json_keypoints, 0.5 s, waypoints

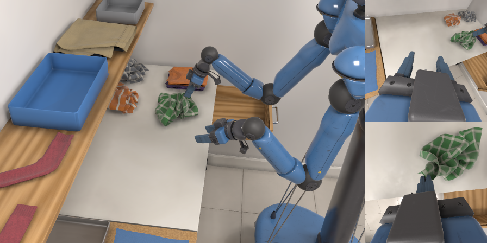R 626 -245 947, 39 2 -92, 3 -100 -1, 2. L 522 165 1058, 75 -40 -53, -47 -88 0, 59. Base. Camera 459 1408 2083, 9 -78 -62, -99 -13 2
{"right": {"points": [579.7, -247.6, 1057.8, 626.1, -234.2, 947.4, 626.7, -256.6, 947.2]}, "left": {"points": [432.1, 213.0, 1121.9, 502.9, 130.2, 1057.9, 540.4, 199.7, 1058.2]}, "base": [0.0, 0.0, 0.000]}

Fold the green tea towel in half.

{"right": {"points": [556.3, -219.5, 1148.5, 628.4, -203.7, 1053.3, 629.9, -223.6, 1053.2]}, "left": {"points": [424.6, 212.5, 1106.5, 488.1, 124.0, 1042.5, 531.4, 190.0, 1042.8]}, "base": [0.0, 0.2, 0.000]}
